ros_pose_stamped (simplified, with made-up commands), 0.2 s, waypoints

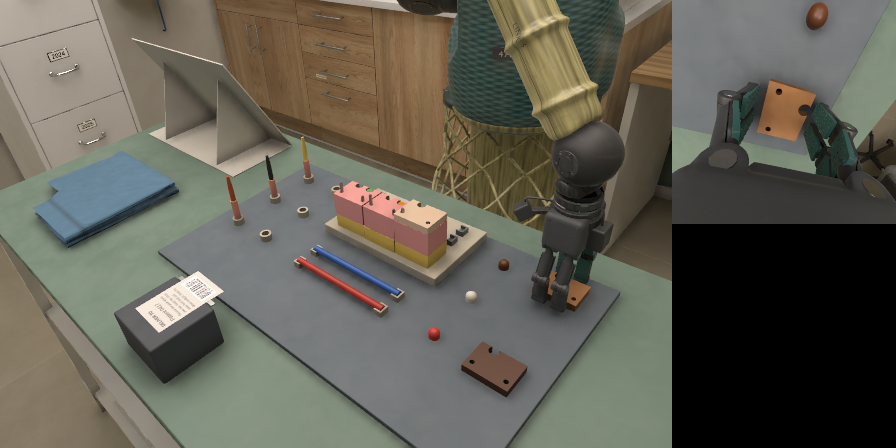R 661 202 31, -1 0 -100, -96 29 1, 70. Base. Camera 1342 215 618, -70 -42 -58, -45 89 -10
pose: {position: {x: 0.6606, y: 0.2021, z: 0.0307}, orientation: {x: 0.594, y: -0.805, z: -0.003, w: 0.002}}
gripper: {position: 0.0698}
base: {forward: 0.0000, left: 0.0000, turn_left: 0.000}

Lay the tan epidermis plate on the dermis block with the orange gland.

pose: {position: {x: 0.6608, y: 0.2021, z: 0.0315}, orientation: {x: 0.594, y: -0.805, z: 0.000, w: -0.001}}
